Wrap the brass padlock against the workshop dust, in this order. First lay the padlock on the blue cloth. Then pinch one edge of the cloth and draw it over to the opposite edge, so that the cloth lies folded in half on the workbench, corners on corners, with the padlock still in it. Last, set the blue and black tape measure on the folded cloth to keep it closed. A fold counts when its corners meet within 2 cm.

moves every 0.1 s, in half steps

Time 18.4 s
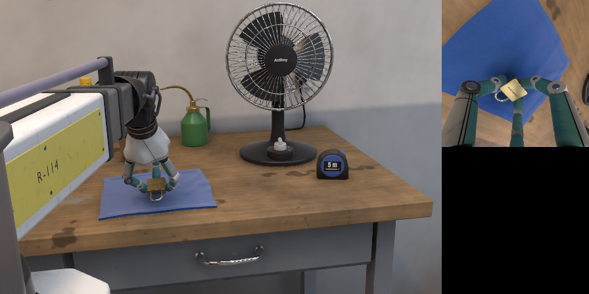C516 R459594511504591541590479539033t500475646i516509642m478520646e455538459

R473528513465500504500
R489520509467500503500
R496512505474500503500m515481491
R497508502480500502500t500518493i492496496m518482491
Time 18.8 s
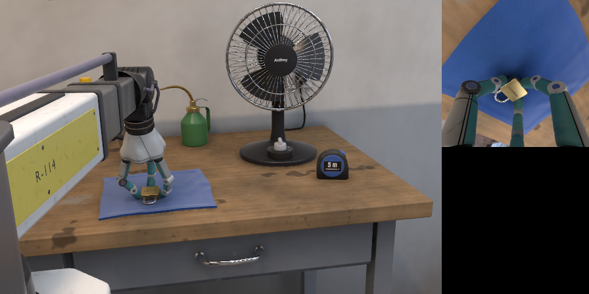C516 R456599512502598520590490543033t500475646i517510642m478520646e453538474

hold
R500502500
hold
hold
Rt500514494i493496497m517486492
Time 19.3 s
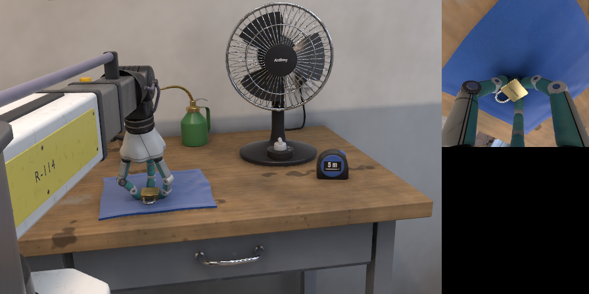C516 R456599512501599517590491543033t500476646i517510643m479521646e453538477

Rt500503498i502501501m507492497
Rt500491500i512507503m495498500
Rt500486501i514508503m490500501
Rt500486501i513508503m489500501
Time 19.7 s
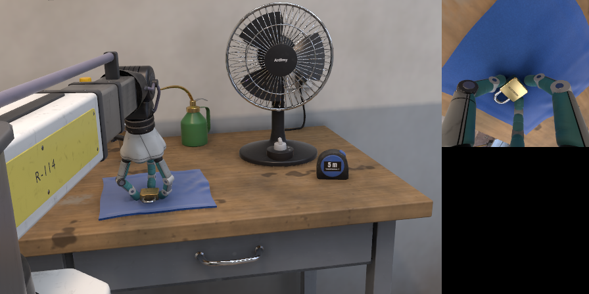C516 R456599512501599517590491543044t500471645i526515645m476521645e453538477

Rt500487501m488498501
Rt500489501m489498501
Rt500490501i501500500m490499501
Rt500491502m491501502
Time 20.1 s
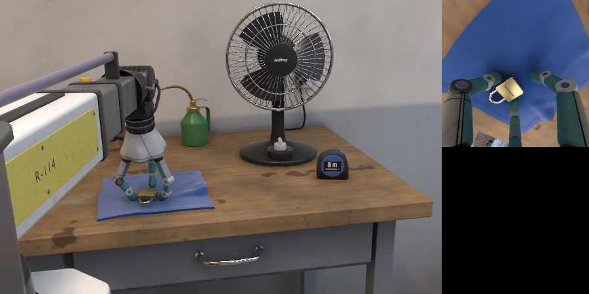C516 R457599512501599517590491543057t500464645i533519647m469516645e453538477

Rt500491502m491502502
Rm491503502
Rm491504502
Rt500492502m491505502
R499500498504500500500m491506502
R498498497512500500500t500491503m491507502
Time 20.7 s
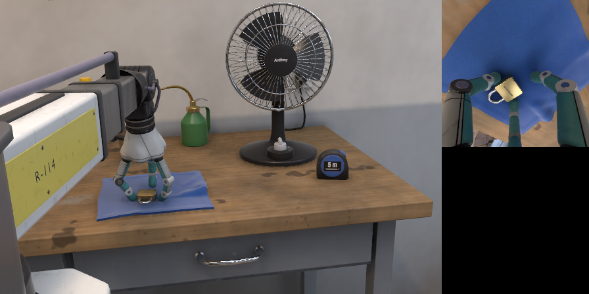C516 R457599512501598518590491543057t500463646i533518647m468516646e453538476

R500492496522500499500
R499484494530500496500m491508502
R497476495535500496500m492507502
R498470497537500497500m496504501
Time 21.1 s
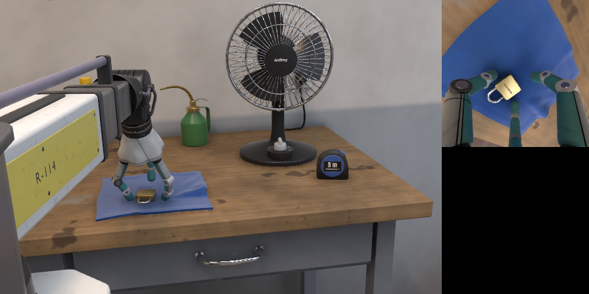C516 R456596511503593536590482540069t500455648i533518647m460522648e452539464

R497464499539500496500t500508498i494497499m507496499
R490458506539500496500t500518496i486492496m519489495
R470464524531498498500t500505498i500501500m502499498
R448478550518498503500t500500499m499501500
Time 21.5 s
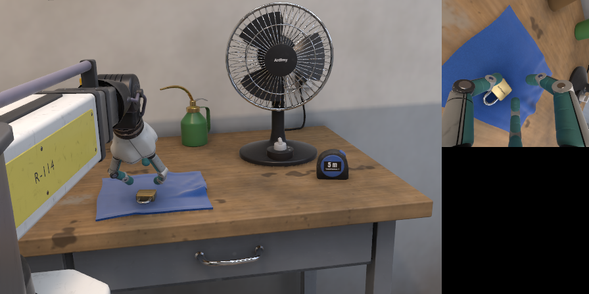C516 R453588514504580559589470534047t500467646i524514645m471516645e449539453

R436490569507498505500t500497501i507504502m498501501
R433498573501498506500t500499501i504502501m500500501
R441500562499498505500
R457500545499498505500t500499500
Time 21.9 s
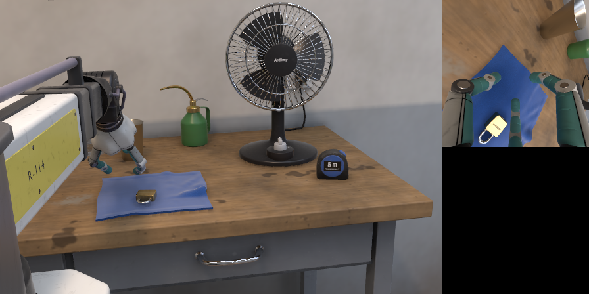C516 R439587529501579562590473534058t500463647i532518647m467519647e440539466

R474500527
R490498510
hold
hold
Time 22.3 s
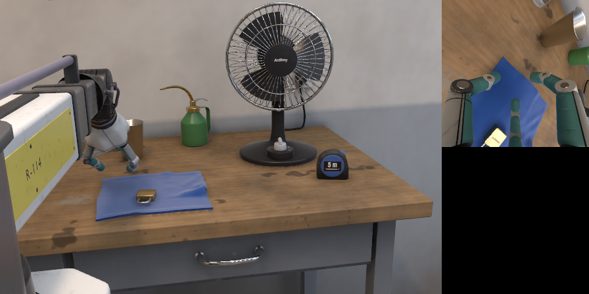C516 R436587532499579561590474535059t500462647i532518647m467519647e437538470

hold
hold
R500498500
R500496500
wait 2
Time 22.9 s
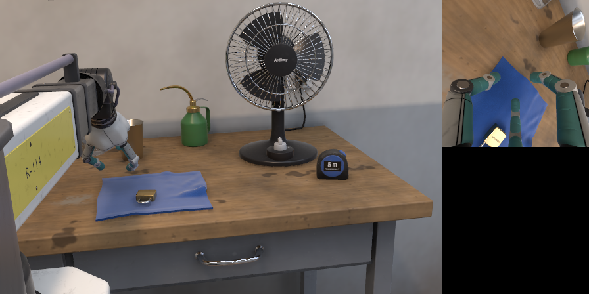C516 R436586532499579561590474535059t500462647i532518647m467519647e437538470

hold
R490502510498498501500t500503500i497499500m503498500
R480504521t500506500i494497500m506497500
R474506527496498500500t500509500i495497500m508495500
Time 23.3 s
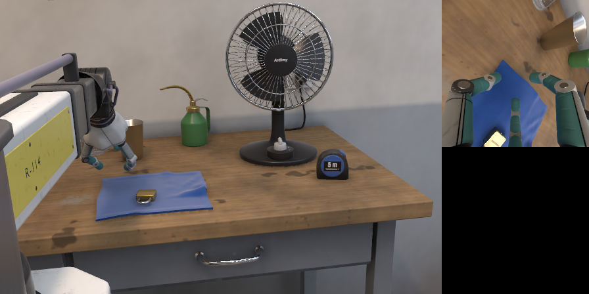C516 R434587534498579561590475536054t500465647i530518647m469518647e436538472

R474508524493498500500t500505500i496497500m505497500
R480510521488498500500t500505500i496497500m505497500
R485514518487498501500t500502499i497498499m503498499
R491516512485498502500t500508498i490495497m510494497
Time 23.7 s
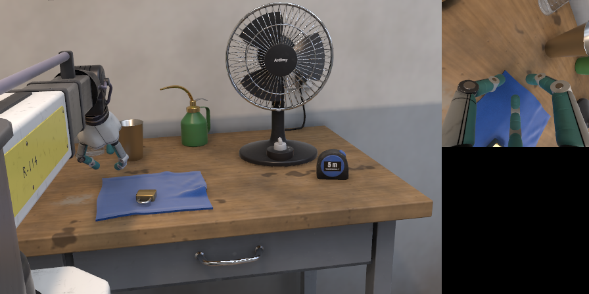C516 R429589539497584555589478539041t500472646i525514647m476514647e433538480

R496518505484500500500t500502500i498499500m501499500
R499516503483500498500t500504499i495497498m506497498
R499516503483500498500t500498501i503501501m497502501
R499514503483500498500i502501501
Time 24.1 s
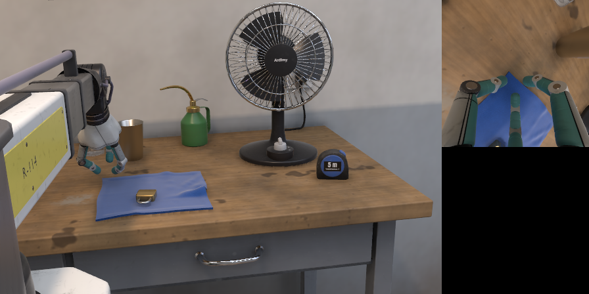C516 R429593539498590544589482542030t500476646i520512645m481511645e432538488

R501514502484500500500
R501512502482500501500m498501501
R500512504481500499500
R499512503483500498500
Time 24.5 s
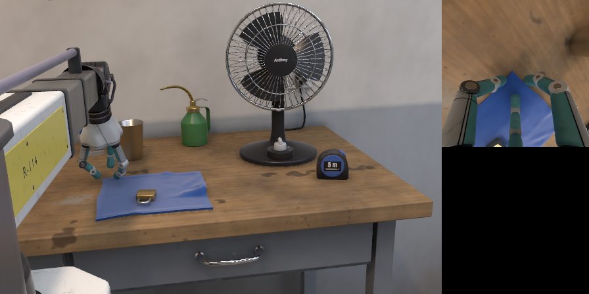C516 R429596539498595532589487544036t500474646i523513646m477513646e432538495

R499510503483500498500
R499508503484500500500
R500508504484500500500
R501508502483500498500
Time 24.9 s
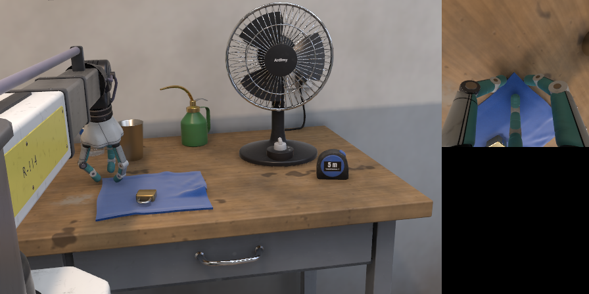C516 R429598540499598521589491545036t500474646i523513646m477513647e431538503

R499506503483500498500
R499504503483500498500
R499504503484500500500
R499502503484500500500
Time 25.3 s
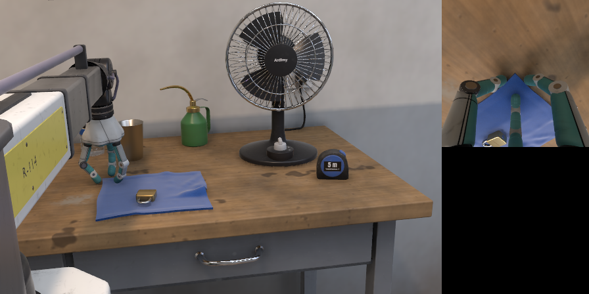C516 R429599540500600507589497546036t500474646i523513646m478514646e431538511

R499502503484500500500
hold
Rm498499501
hold
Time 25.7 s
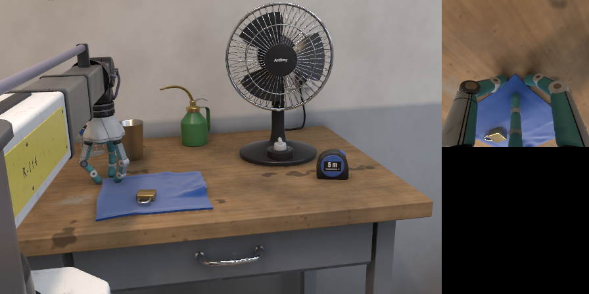C516 R429599540500600500589500546036t500474646i523513646m478513646e430538515

R500500500m498500501
Rt500501500i499499500m500499500
Rt500504500i496498500m503497500
hold
Rt500504500i496498500m503497500
Rt500504500i496498500m504498500
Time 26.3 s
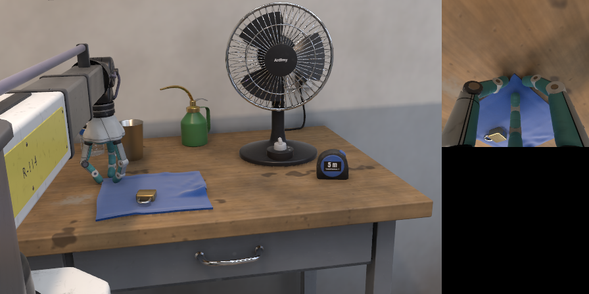C516 R429599540500600500589500546028t500478646i519511646m481511646e430538515

Rt500504500i496498500m504498500
Rt500504500i496498500
Rt500504500i496498500m504498500
Rt500504500i496497500m504498500
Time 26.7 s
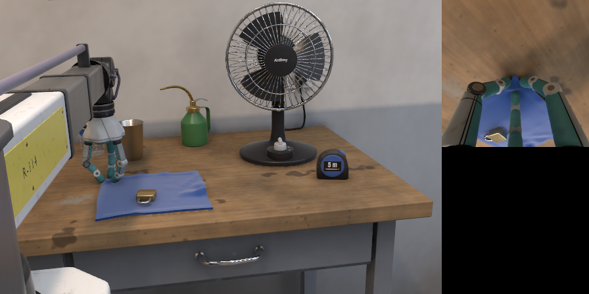C516 R429599540500600500589500546018t500483646i514508647m484509646e430538515

Rt500504500i496497500
Rt500504500i496497500m504498500
Rt500505500i495498500m504498500
Rt500505500i495498500m504497500
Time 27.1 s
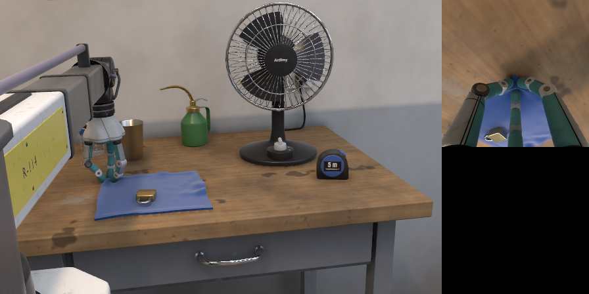C516 R429599540500600500589500546011t500487647i511506647m487508647e430538515

Rt500505500i495497500m502498500
Rt500506500i494497500m500499500
Rt500506499i493497499
Rt500502499i492496499
Rt500508496i490494494m508495496
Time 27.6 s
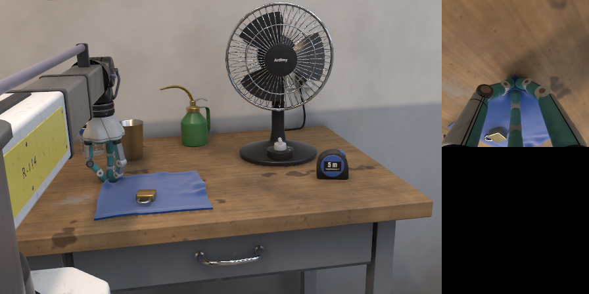C516 R429599540500600501589500546008t500489648i508504649m486508647e430538515

Rt500518490i478488484m520488488
Rt500526484i469483473m530483478
Rt500528481i468482470m532481475
Rt500524484i469483472m530483477
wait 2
